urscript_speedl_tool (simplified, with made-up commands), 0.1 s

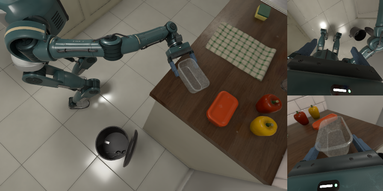R 259 654 383, 43 28 -86, -90 1 -44, 99. L -140 394 664, 0 100 0, 21 0 -98, 110. Camera 1595, 8 93 35, 100 -8 0

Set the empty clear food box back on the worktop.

right: speedl(in_tool([0.024, 0.000, -0.018, 0.00, 0.00, 0.00]), a=5)
right: rq_move(1)
left: speedl(in_tool([0.000, 0.000, 0.000, 0.00, 0.00, 0.00]), a=5)
left: rq_move(0)
